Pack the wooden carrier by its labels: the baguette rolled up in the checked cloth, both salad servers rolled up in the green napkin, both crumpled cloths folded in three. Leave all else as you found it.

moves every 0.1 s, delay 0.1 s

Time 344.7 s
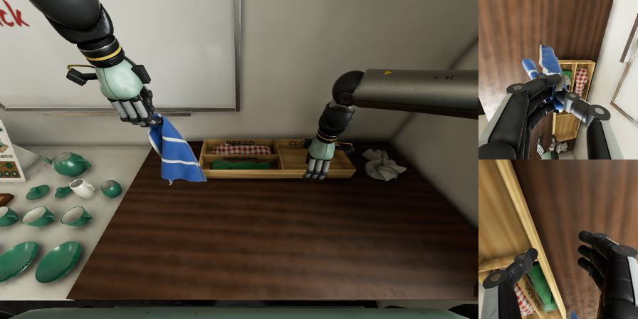C546 R570615350500600500484500401060t500460645i523538646m500538647r477537647e615522295 L443555343501597526501474597001t500505642i523496644m500487647r477495644e392491269 E500546

hold
R492496496502499505500 L504500497
R484493494503498509500 L507500496499500500500
R482492493503498511500 L510500495
R481492493503498512500 L510500495499500500500
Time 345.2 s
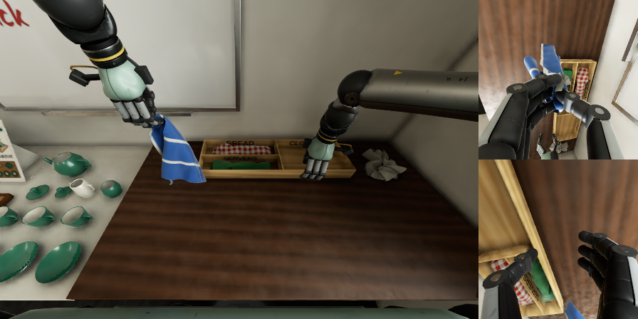C546 R565614349491600503486502401060t500460645i523538646m500538647r477537647e618523292 L445556342501597525501475597001t500505642i523496644m500487647r477495644e393491270 E500546

R481493493503498512500 L509500496499500500500
R480492493503498512500 L509500496499500500500
R480492493503498511500 L509500495499500500500e509494501
R480493492503498511500 L509501495499500500500e510492499
R481493493503498512500 L508500495499500500500e509493499
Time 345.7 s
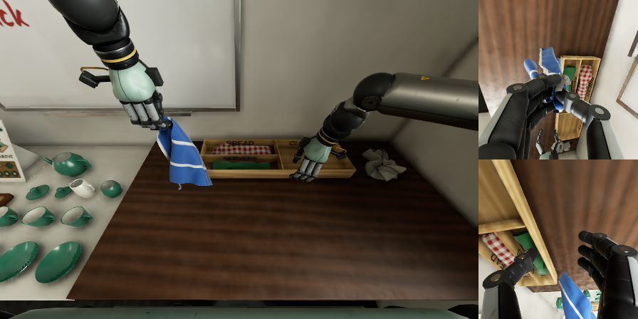C546 R554610346470595508489505401060t500460645i523538646m500538647r477537647e625528286 L450556340500597523501477597001t500505642i523496644m500487647r477495644e396489271 E500546

R481493493503499512500 L509500495e509494500
R481493494504498512500 L509500496499500500500e508496502
R480493493504498512500 L509500496e507497504
R481493493503498512500 L508501496499500499500e506498504
R481492493503498511500 L508501495499500499500e506499504
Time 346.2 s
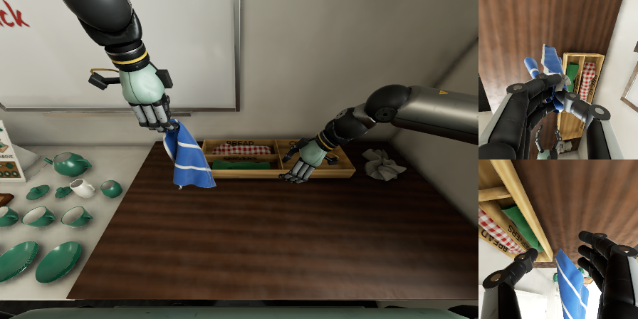C546 R542606342448585513490509401060t500460645i523538646m500538647r477537647e632535280 L456557338500598521501479598001t500505642i523496644m500487647r477495644e400486271 E500546

R480493493503498511500 L508500495499500500500e506499505
R480493493503498512500 L509500495499500500500
R480493493504498512500 L509500495499500500500
R481493493504498512500 L509501495499500500500
R480493493503498512500 L508501496499500500500
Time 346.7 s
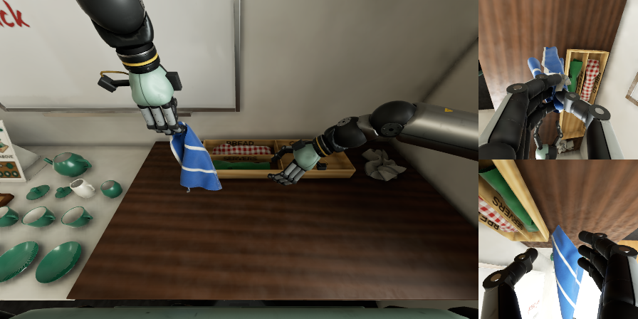C546 R532603340433573515492513401060t500460645i523538646m500538647r477537647e635539277 L460558336500598519501481598001t500505642i523496644m500487647r477495644e403485272 E500546

R481494494503498511500 L508500496499501500500
R488496496
R496498498501500502500 L501500498499500499500
hold
hold
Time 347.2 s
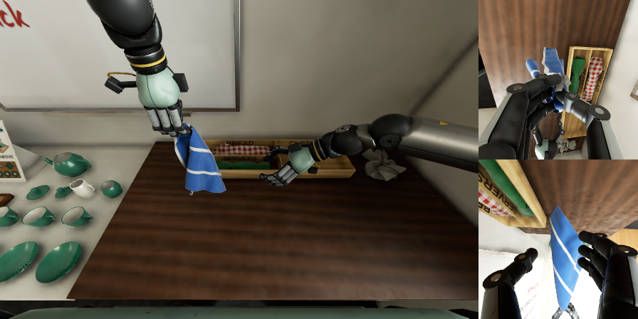C546 R526601338424563516492515402060t500460645i523538646m500538647r477537647e637543275 L463558335501599517501483599001t500505642i523496644m500487647r477495644e405485274 E500546

hold
hold
L499499499
hold
L498499499
